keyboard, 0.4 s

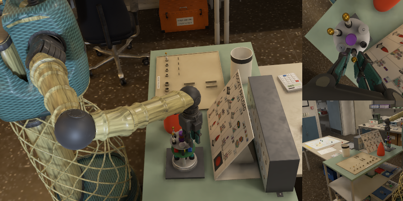R 16 1150 1015, -1 100 0, 85 1 53, 21. Base. Camera 1349, -9 67 74, 99 13 0

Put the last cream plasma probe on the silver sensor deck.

> d1 r24
